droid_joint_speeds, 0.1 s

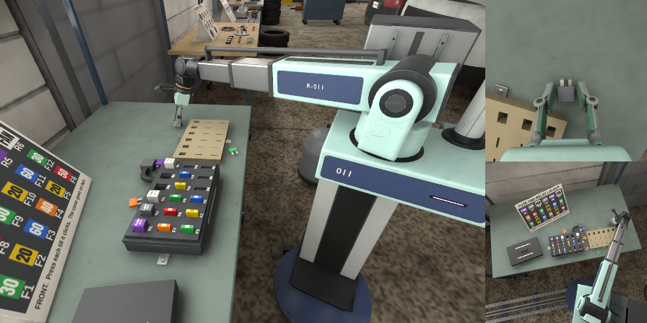R joints 104 82 134 134 16 -73 -59, -74 -752 23, 21 -23 -95, -74 -67 0, 39. Torso joints 709. Base. Camera 646 -88 537, -71 -35 -62, -44 90 0

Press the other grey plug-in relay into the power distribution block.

[0.00, 0.00, 0.000, 0.000, 0.00, 0.00, 0.00, 0.60, 0.000, 0.000, 0.000, 0.00]
